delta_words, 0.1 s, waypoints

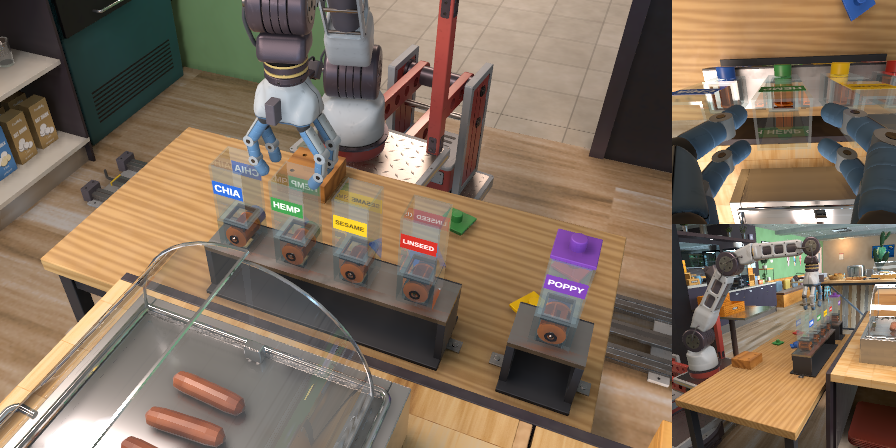R -70 584 811, 1 100 0, 91 -1 -42, 65, tips 19 -40 147, 18 41 146, -18 41 146, -18 -41 146. Base. Camera 865, -1 65 76, 100 1 0

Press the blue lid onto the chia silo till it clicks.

R right 11 up 33 away 4 close 7t500501500i500499500m500499500r500501500 B500500500
